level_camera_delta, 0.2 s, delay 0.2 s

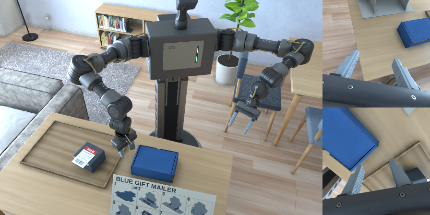R -149 1042 793, 6 100 5, -70 8 -71, 53. L 383 968 883, -48 69 -54, -75 0 66, 70. Base. Camera 1227, 1 69 73, 100 -1 0

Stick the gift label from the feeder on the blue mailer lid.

R378515499504476497500 L500500500 B500500500
